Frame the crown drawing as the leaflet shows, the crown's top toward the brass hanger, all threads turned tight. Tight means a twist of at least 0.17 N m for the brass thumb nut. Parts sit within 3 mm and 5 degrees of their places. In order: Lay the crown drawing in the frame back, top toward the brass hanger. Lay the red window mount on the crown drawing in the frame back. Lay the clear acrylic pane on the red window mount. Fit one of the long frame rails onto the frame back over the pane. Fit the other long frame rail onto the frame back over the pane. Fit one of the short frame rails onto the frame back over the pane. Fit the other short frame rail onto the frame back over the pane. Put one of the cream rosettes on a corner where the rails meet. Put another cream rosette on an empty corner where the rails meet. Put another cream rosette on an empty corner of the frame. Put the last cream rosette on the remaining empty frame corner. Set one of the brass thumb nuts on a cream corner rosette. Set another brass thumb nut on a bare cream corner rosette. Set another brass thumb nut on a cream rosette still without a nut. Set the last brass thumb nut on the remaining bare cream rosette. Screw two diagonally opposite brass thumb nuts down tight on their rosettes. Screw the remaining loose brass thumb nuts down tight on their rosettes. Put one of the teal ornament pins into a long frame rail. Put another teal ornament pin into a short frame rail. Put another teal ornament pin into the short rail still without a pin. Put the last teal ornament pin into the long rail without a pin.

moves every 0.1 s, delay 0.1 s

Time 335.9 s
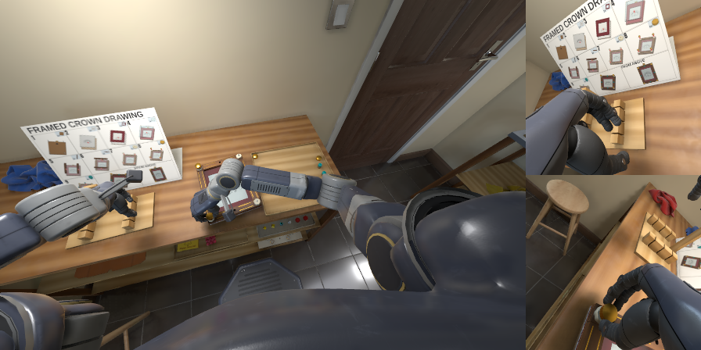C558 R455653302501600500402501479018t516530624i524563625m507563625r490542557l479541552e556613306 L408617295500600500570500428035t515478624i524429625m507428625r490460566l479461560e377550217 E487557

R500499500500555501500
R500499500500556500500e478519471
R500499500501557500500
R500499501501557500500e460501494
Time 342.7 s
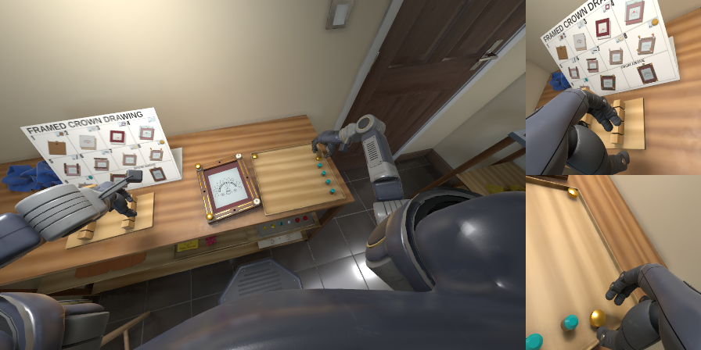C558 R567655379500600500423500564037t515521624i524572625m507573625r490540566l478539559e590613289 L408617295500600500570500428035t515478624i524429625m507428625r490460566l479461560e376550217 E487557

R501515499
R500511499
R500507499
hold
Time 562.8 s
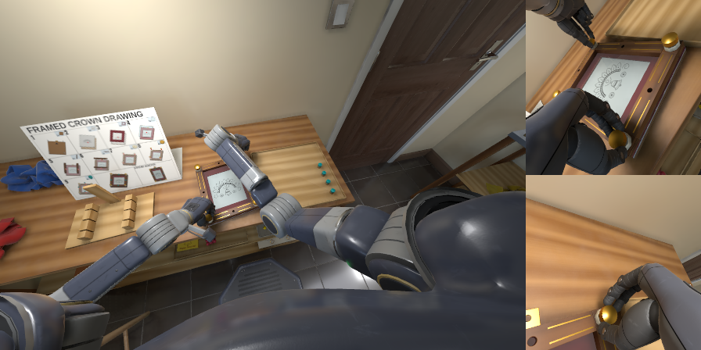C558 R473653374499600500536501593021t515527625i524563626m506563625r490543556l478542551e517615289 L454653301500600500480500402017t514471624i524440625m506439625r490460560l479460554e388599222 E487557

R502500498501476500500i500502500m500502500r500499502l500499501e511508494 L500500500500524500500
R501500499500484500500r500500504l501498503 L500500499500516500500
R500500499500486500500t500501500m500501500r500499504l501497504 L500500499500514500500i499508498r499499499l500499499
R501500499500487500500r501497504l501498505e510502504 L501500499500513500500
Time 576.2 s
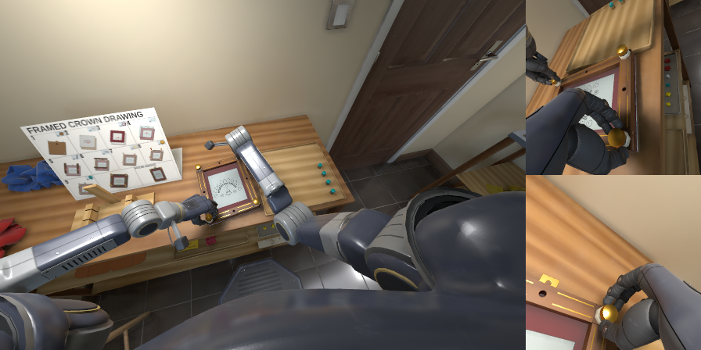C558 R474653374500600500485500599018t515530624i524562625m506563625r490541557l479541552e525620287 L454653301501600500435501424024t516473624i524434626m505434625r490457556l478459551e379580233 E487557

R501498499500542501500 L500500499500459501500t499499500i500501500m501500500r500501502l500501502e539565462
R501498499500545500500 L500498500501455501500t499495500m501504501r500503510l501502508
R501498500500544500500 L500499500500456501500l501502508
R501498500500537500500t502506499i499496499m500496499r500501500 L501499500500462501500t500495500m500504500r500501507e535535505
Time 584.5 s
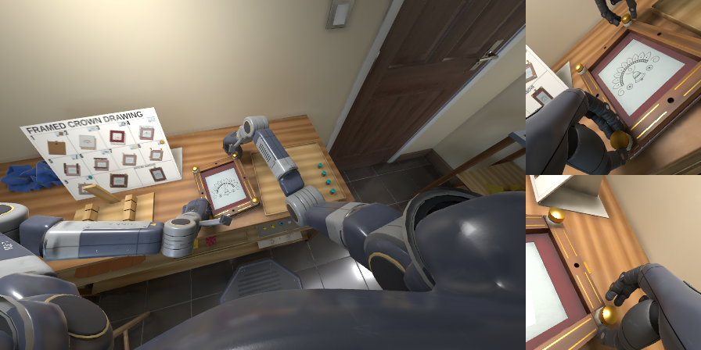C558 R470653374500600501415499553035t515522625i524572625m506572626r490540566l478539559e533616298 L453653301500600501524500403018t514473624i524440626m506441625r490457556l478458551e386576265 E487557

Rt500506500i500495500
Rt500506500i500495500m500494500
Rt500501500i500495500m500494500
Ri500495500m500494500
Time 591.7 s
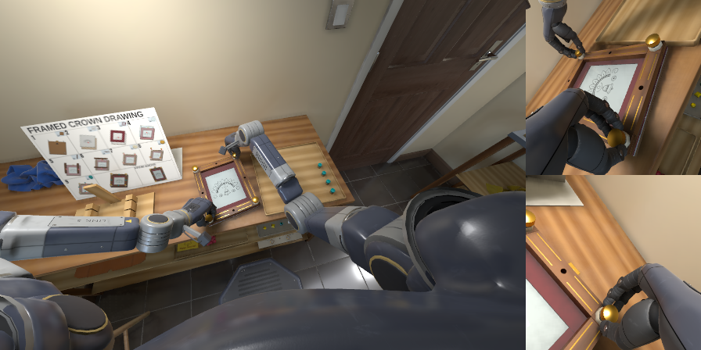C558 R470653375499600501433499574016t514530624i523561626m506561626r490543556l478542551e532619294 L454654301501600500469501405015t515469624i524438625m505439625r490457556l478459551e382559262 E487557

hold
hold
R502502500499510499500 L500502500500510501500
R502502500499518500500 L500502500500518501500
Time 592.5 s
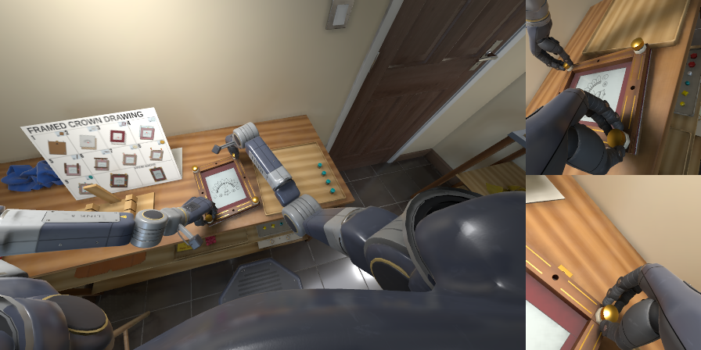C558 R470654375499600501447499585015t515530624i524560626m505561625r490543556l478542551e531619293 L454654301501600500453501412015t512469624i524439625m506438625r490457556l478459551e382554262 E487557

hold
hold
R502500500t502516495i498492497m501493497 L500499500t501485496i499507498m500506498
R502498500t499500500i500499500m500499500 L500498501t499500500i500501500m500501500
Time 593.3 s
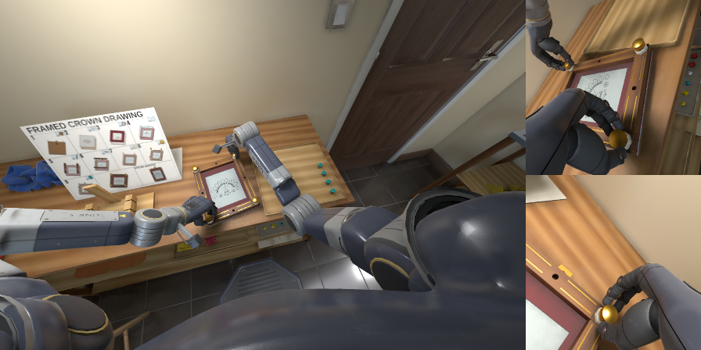C558 R470653374500600500442500582020t515527625i524563626m505563626r490543556l478542551e531619293 L454653301501600500453500412019t513471624i524437625m506437625r490459560l479460555e382552262 E487557

R502499500500453500500t501519495i498489497m502490497r500498508l501498507 Lt504471489i497514495m500513494r500500497l500500498
R502499500500454500500t503529490i497483495m501485494r500499504l501499503 Lt504470488i497515495m499514494r500500497
R501499500501471501500t502531488i497483494m500485493r500500497l501500498 Lr500500497l500499498
R501499499500489501500r500500497l501500498 Li498515495m499513494r500499497l501499498
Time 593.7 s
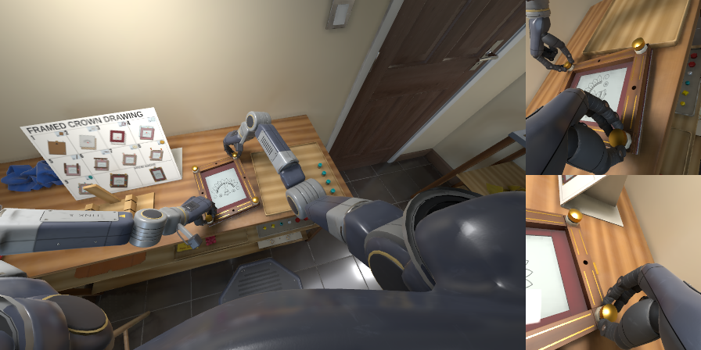C558 R470653375500600500405500531016t519531624i524562626m506560625r490541563l479540557e533613302 L453653300501600500453500412016t513469624i524438625m506439625r490459561l479461555e382553262 E487557

Rm500488495r500500497l500500498 Lm500511495l501499498
Rt498529488r500501497l500500498
Rt497529488 L502501500r500499498l500499498
Rm500488494r500501497l500501498 L502503500
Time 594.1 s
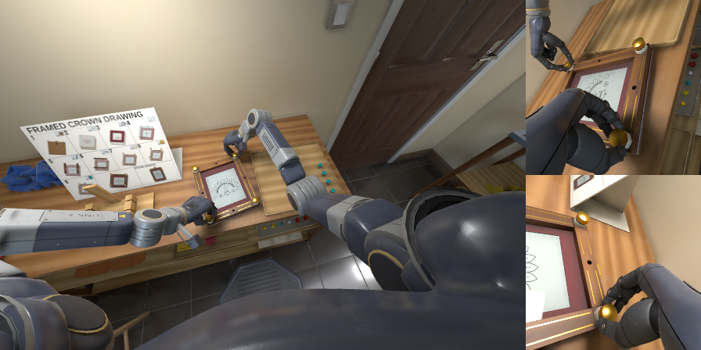C558 R470653375500600500404500528015t519531624i524562626m506560625r490541559l479540554e533612304 L453653300501600500453500412015t513469624i525438625m506439625r490459558l479459553e382552262 E487557

R501501499 L501503499
R501503499
Rt496529488r500501499l500501499
hold
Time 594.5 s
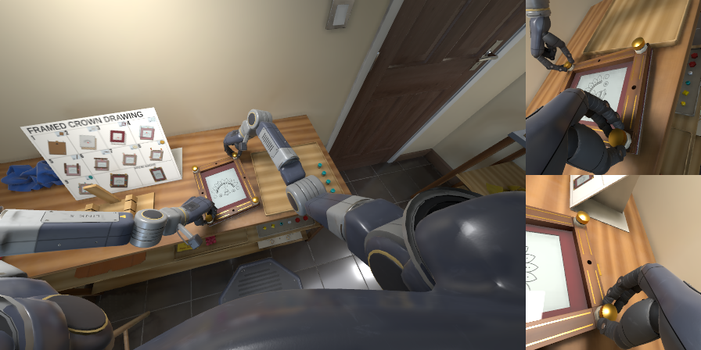C558 R470654375499600500404499528015t519531624i524562626m506560625r490542557l478541552e533612304 L453654301501600501453501412015t513469624i525438625m506439625r490458557l479458551e382553262 E487557

hold
R500502499500510500500 L501502500500510500500
R500502499500519500500 L501502500500520500500
R501502498500523500500 L501502499500523501500
R501502499500522500500 L501503499500522501500t502469487r499499499
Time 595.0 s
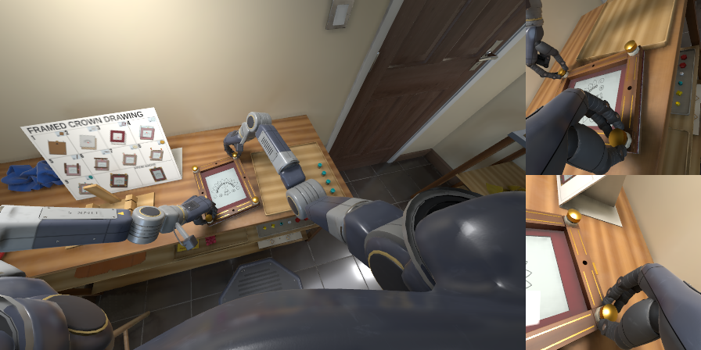C558 R470654375499600500409499541015t516531624i524561626m506561625r490542556l478541551e533614301 L453654301501600501441501419015t515469624i524438625m506440625r490458557l479458551e382550263 E487557

R501502500500514500500 L501502499500514500500
L501502499
Rt504529488i497486494m499485493r500501499 Lt500470487
L502502499499501500500
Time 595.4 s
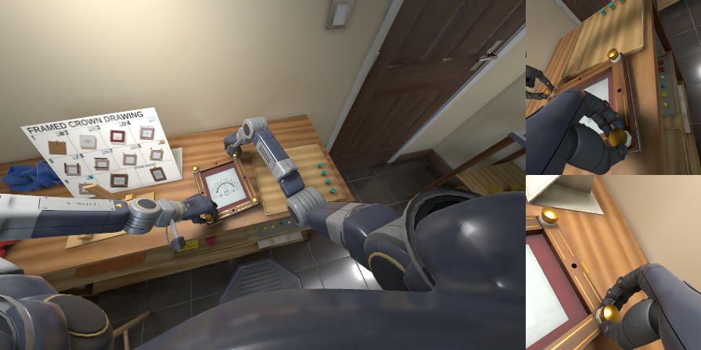C558 R470654375499600500419499559015t512531624i525560626m507562625r490542556l478541551e533617298 L453654301500600501426501432015t516469624i524437625m506439625r490457556l479458551e384546265 E487557

hold
hold
R502502500500506500500t506530488i497487495 L502502499500510500500
R502502500500511500500 L502502499500518500500t499470488m500510496
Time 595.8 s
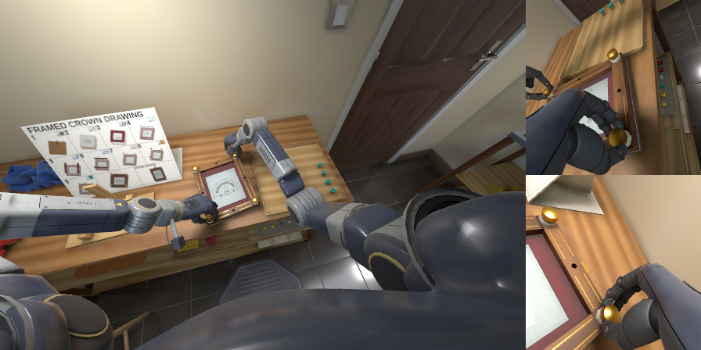C558 R470654375499600500419499559015t512531624i525559625m506562625r490543556l478541551e533617298 L453654301500600500426500433015t516469624i524438625m506439625r490457556l479458551e384545265 E487557

R502502501500508500500 L502502499500514500500
hold
Rt508530488
R501502500500501500500 Lt498470488
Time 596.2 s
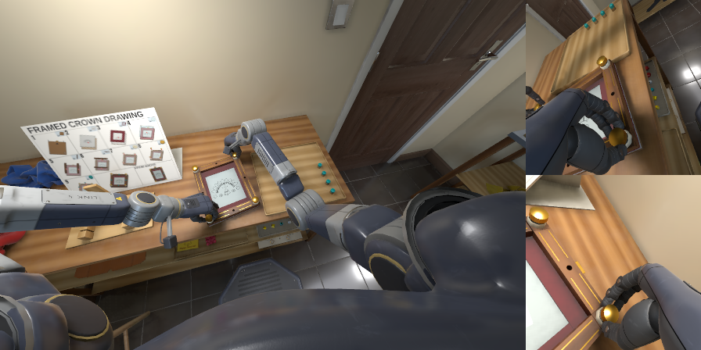C558 R470654375499600500425499566015t511531624i525559625m506562625r490543556l478541551e533618296 L453654301500600501416501446015t515469624i525437625m505440625r490457556l479458551e386543267 E487557

hold
hold
R502500500t506523492i497490497m499488496 L501500500t501477492i498511496m500508497
R502498501t502508498i499497499m500496499 L501498500t500492498i499503499m500503499
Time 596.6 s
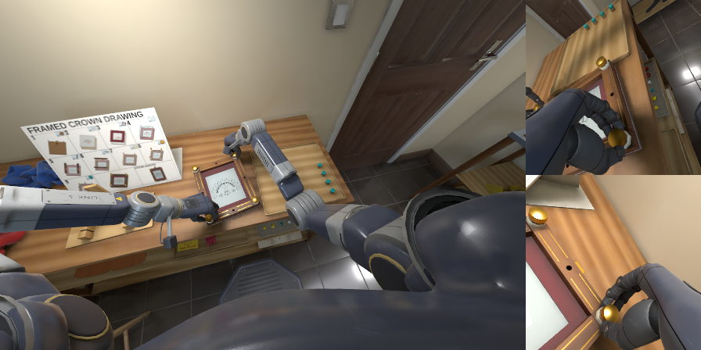C558 R470654375499600501425499567015t512531624i525559625m506562625r490543556l478541551e533618296 L453654301500600501415501447015t512468624i525438625m505439625r490457556l479458551e386543267 E487557

R502498501t500499500i500501500m500501500 Lt500501500i500499500m500499500
R502498500500499500500t500498500i500501500m500502500 Lt504494499i498502499m501502499r500503510l500503508
R502498500500488500500t500497500i500503500m500503500 Lt504481495i498509498m500508497r500502508l500502507
R502499500500476500500t503507499i498496499m500496499r500497510l501498508 Lt504470489i497514495m500513494r500501504l500501503
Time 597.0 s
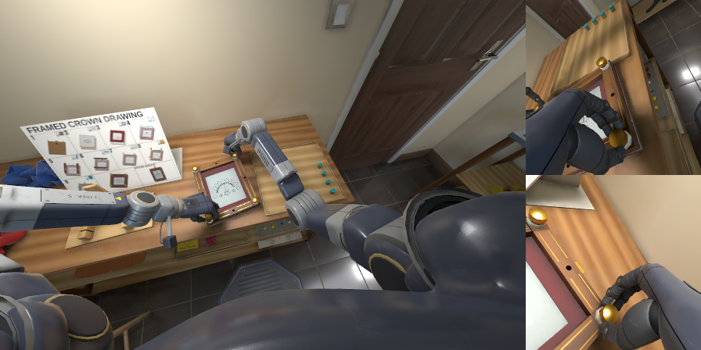C558 R470653374500600500425500566019t513528624i525562626m506564626r490543556l478541551e533618296 L454653301500600501415501447018t513470625i525437625m506437625r490458557l479459552e386543267 E487557

R502499500501471500500t504519495i497490497m500491496r500497508l501498506 Lt504467487i497516495m499514494r500500497l501499498
R501499500501472500500t505529490i496485495m499486494r500499504l501499503 Li497516494r500500497
R501499499500482500500t503528490i497484495r500500497l501501498 Lt504469487r500500497l501499498
R501499499t500522493i498487496m500492497r500500497 Lr500499497l500499498
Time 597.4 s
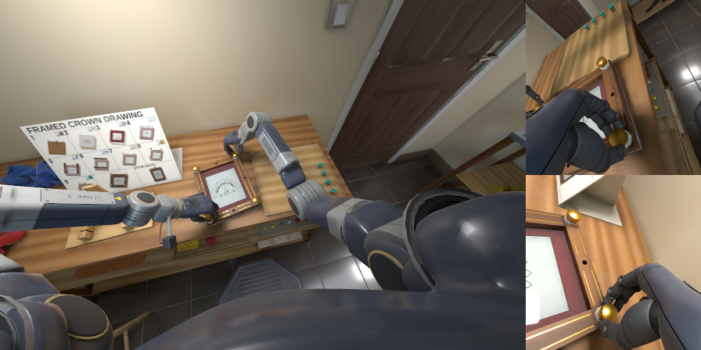C558 R470653375500600501406500533016t516530624i524562626m506561625r490540563l479539557e534613303 L453653301500600501415501447015t513468625i525437626m505440625r490459561l479460555e386543267 E487557

Rr500500497l500501498
Rt500524491i497485495m500491497r500501497l500500498 Lt503469487r500499497l500499498
Rt500527489i497484494m500489495l500500498 L502501500
Rt501530488i497483494m500488495l500501498 L502503500
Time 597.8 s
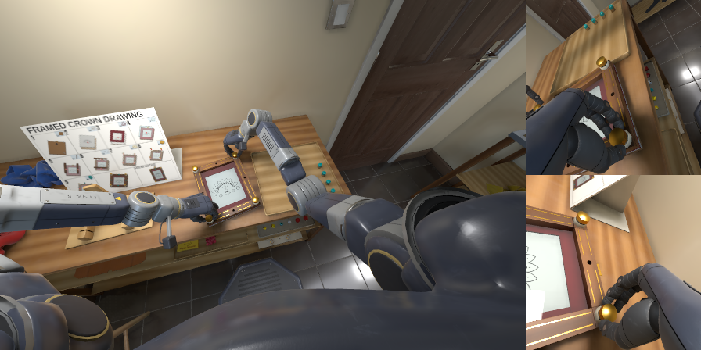C558 R470653375500600500404500528016t516531625i524562626m506561625r490541559l479541554e534612304 L453653301500600501415501447014t513468624i525437625m505440625r490458558l478459553e386543267 E487557

R501501499r499501498l500501498
R501503499t501529488 Lm501511496r500499499l500500499
R501503499r499501499
R501503499
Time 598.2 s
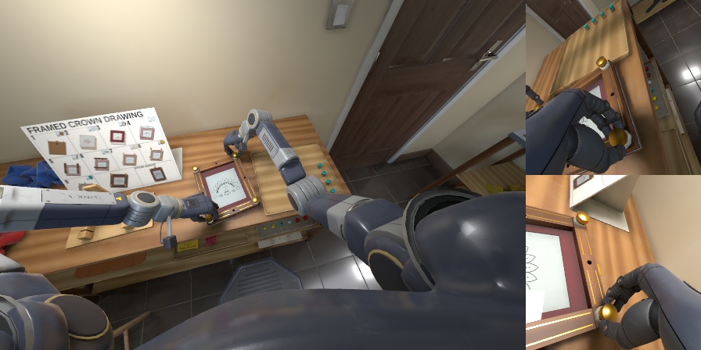C558 R470653375500600500404500528015t515531624i525562626m507561625r490542557l478541552e533612304 L453654301500600501415501447014t513468625i525438625m505440624r490458557l478459552e386543267 E487557

L502503499
hold
R501503499500501500500 L502503499499502500500
R501503499500509500500 L502503499499510500500
R501503499500518500500 L502503499500519500500
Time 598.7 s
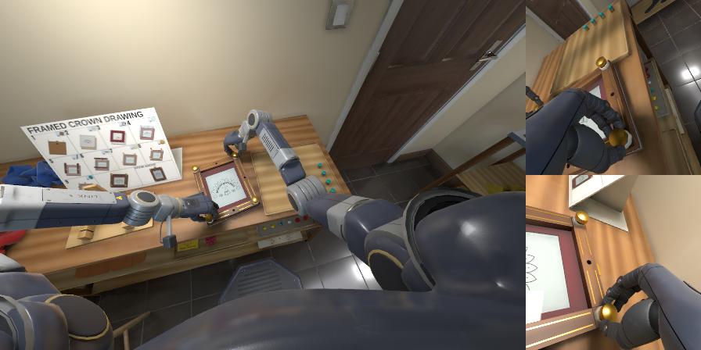C558 R470653375499600501404499529015t515531624i525561626m507561625r490542556l478541551e533612304 L453654301500600501415501447014t513468625i525438625m505440624r490457556l478459551e386543267 E487557

R501502499500523500500 L502503499500523500500
R501502499500522500500 L502503499499522500500t501469487m500510496e507501511
R501502500500514500500 L501503498499515501500
hold
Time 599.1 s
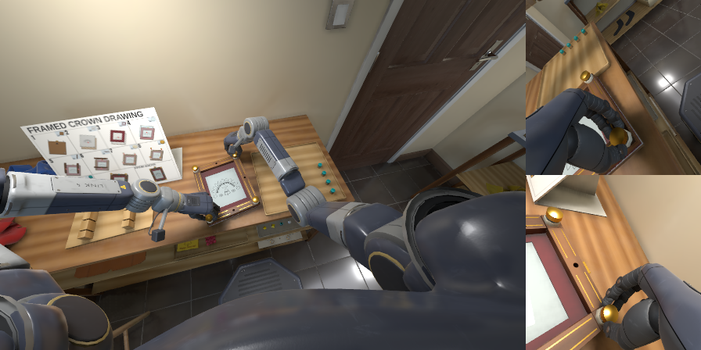C558 R470653375499600501418499557014t509531624i525559625m507562625r490542556l478541551e534616298 L453653302500600501403501477014t516468625i525437625m505441624r490457556l478459551e389541271 E487557

Rt509529489i496487495m498486494r500501499
hold
R502502501500501500500 L502503498500502500500t497469486m501508496
R502502501500506500500 L502503498500507500500
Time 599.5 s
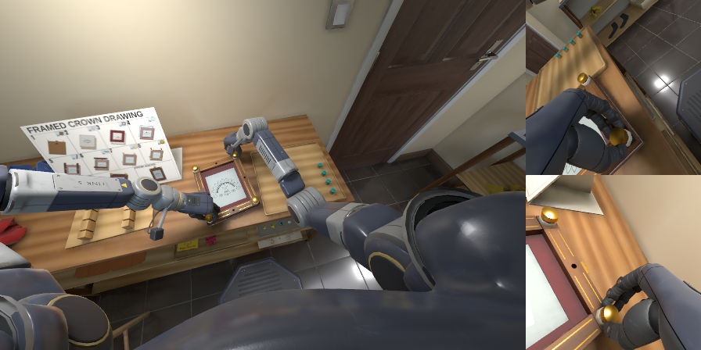C558 R470653375499600501419499559015t509531624i524560625m505562625r490543556l478541551e534617298 L453653302500600501402500479014t516468625i525437626m505441624r490457556l478459551e389541272 E487557

R502502501500511500500t510530488 L502503497499511500500
R502502501500508500500 L501502496499508500500t507475490i496519494m500508498
Lt514483493i497515495m499509496
R502502500500501499500
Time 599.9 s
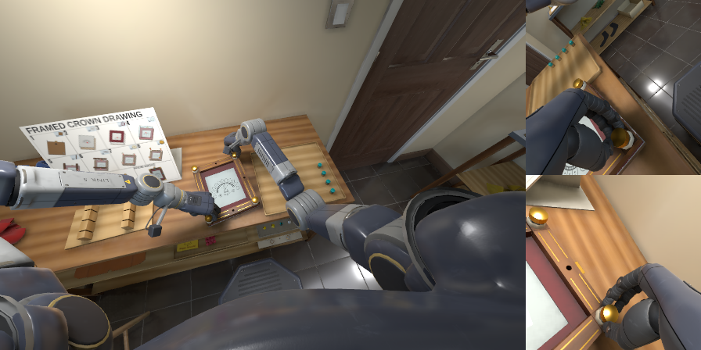C558 R469653374499600500425499566014t510531624i524560626m505561625r490543556l478541551e533618296 L454654302500600501401500489000t503454619i525439625m506444623r490457556l478459551e390542273 E487557

Rt509530488i497485494m501489495
Lt514482493i496516495m500509496
hold
R502502500500501500500t507523492i497489496m500491496 L499501495
R501500499t502508498i499496499m499496499 L499499495t513491497i498510496m500504498r500501502l501500501
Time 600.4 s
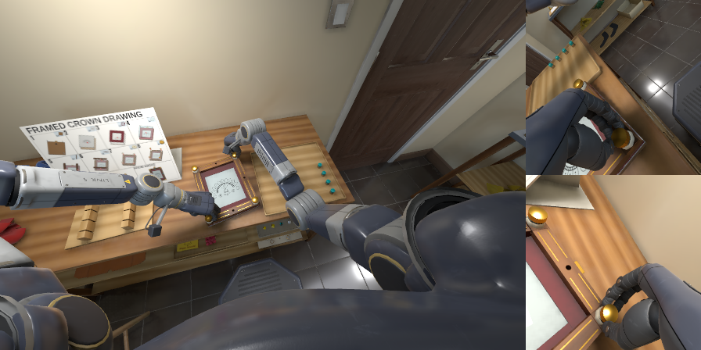C558 R469653374499600500425499567015t511531624i525560625m506562625r490543556l478541551e533618296 L454654302500600501401501489000t503455619i524439626m506445623r490457556l478459551e390542273 E487557

R501498499t500499500i500501500m499500500 L499498495t509507502i499500498m500493500r500501503l501501503
Rt500498500i500502500m499502500 L499498494t509519504i500493499m500487501r500502508l501503506
R501498499500498500500t500497500i500504500m500503500 Lt511521505i500492500m500486502r500501505l501502507
R501499499500488500500t500497500i499504500m500504500 Lt510521504i500492500l500501505
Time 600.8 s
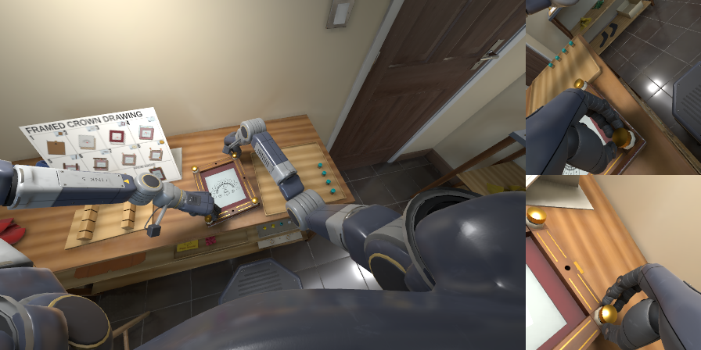C558 R470653374499600500426500567020t511528624i525562626m505563625r490543556l478541551e533618295 L454653301500600501401500489014t506465622i524435625m506436624r490459561l479461555e390541272 E487557

R501499499500476500500t505502500i498498500m501495500r500497510l501498509 Lt508503502i500503501m500503501r500500504l500500503
R501499500500471500500i499498500m501495500 L501500500500498500500t502496500i499504500m500505500
R501500500501472500500t504502500i499498500r500498509 L501500501500496500500t500496500m500505500
R501500499501482500500t501506499i499496499m500498499l500500502 Lt499498500i500506500m500505500
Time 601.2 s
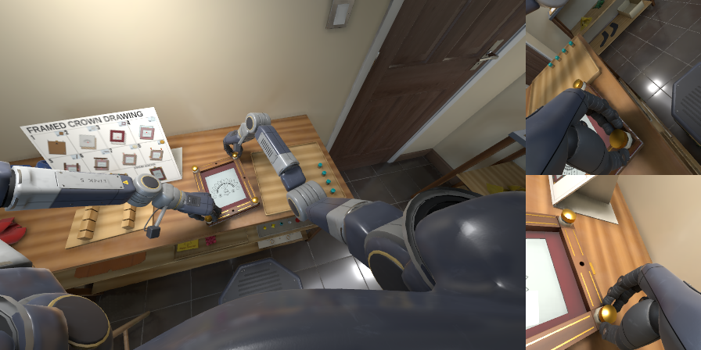C558 R470653374500600500407500538020t515528625i524563626m506562626r490540564l479539559e534614301 L454653301500600501401500488024t516474625i524434626m506435625r490460566l478461559e390541273 E487557

Rt500518495i499491497m500494497r500501499l500500498 Lt499500500i500505500m500505500
Rt501528490i498485495m499489494r500500497 Li500505500m500505500
Rt502530488i498484494m499488494l501500497 Li500501500m500505500
Ri497483494m499487494r500500497l501501497 Lt500493499i499504499m500503499
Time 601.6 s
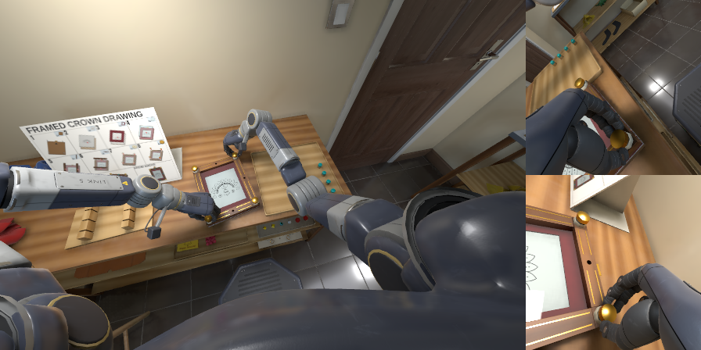C558 R470653374500600501404499528016t514530624i524562626m506560625r490540564l479539558e534612303 L454653301500600501401500486020t515474625i524438626m506440626r490459566l479461560e390541272 E487557

Rt502521493i498487496m500491497r500500497 Lt502481495i499509497m500507496r500500498l500499498
R500501499t502520494m500492497l500500498 Lt502476493i498512496m499509495r500500497l501500497
R500503499r500500497l500500498 Ll501499497
Rt502522492m500492496l500500498 L501502499t503478493i498513496m499510496r500500497l501499497
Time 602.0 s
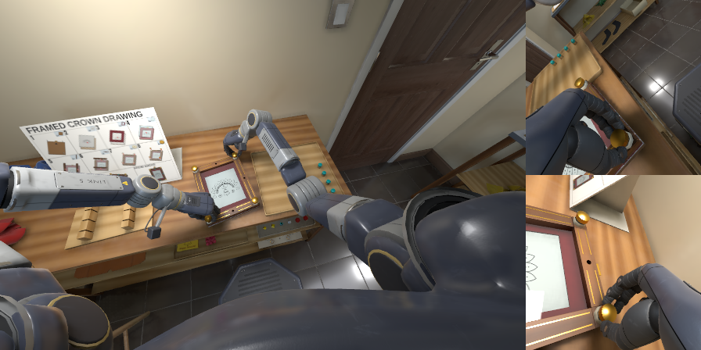C558 R470653374499600501404499528015t513530624i525562626m506559625r490540561l479540555e534612303 L453653301500600501401500486016t514471624i524438626m506441625r490459564l479461557e390541272 E487557

Rt503526491i497486495m500491496r500501497l500501498 L501503499r500500497
Rt504528489i497485494m500490495l500501498 L501503499t504477492i498514495l500500498
Rt504529488i496484494m500489495r500501498l500501498 Lt505474491i497514495m500510495r500500497l500500498
Rr500501498 Lt505471489i497516494m500511495l500500498
R501502498l500501499 Lt506470488m500512494r500499497l500499498
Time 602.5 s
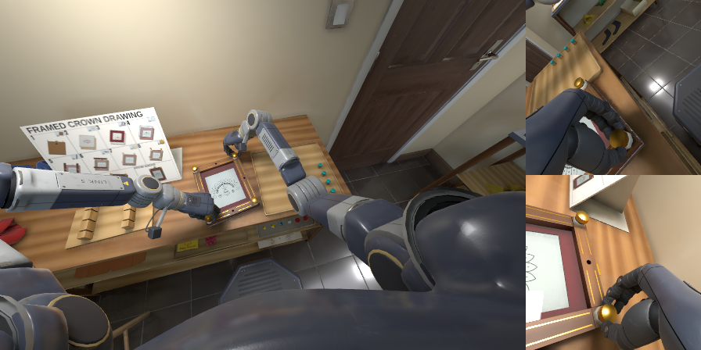C558 R470653375499600501404499528015t512531624i524561625m506559624r490541557l478541552e533612304 L454654301500600501401500486015t513471624i524439626m506443624r490460560l479460554e390541273 E487557

Lr500499497l500499498
R501502499499501500500t505529489r499502499 L501502498500502500500
R501502499499509500500 L501502498500510500500
R501502498500519500500 L501502498500518500500i495517493r499499499l500499499
R501502498500523500500 L501502498500523500500e505509509
